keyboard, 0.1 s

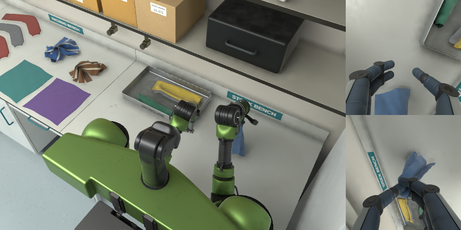R 277 1130 901, 21 92 33, -62 38 -69, 0, tips 0 -4 144, 12 0 145, -12 4 147. L 75 1282 997, 7 99 11, 29 -13 95, 34, tips 0 26 145, 12 -25 147, -12 -25 147. Base. Camera 1437, -1 77 64, 100 1 0

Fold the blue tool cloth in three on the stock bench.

R> d7 f9 s4 k1 L> d5 f1 s4 e1
